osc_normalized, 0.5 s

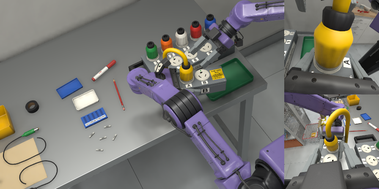R 563 56 256, 6 86 -50, 100 -7 0, 64. L 549 96 154, -34 -85 -40, -93 37 1, 79. Camera -245 575 1381, 57 -20 -80, -51 -84 -16

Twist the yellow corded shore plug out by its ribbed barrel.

[0.014, 0.256, -0.151, 0.064, -0.021, 0.001, -0.36, -0.002, -0.002, 0.001, 0.000, 0.000, 0.000, -0.48]
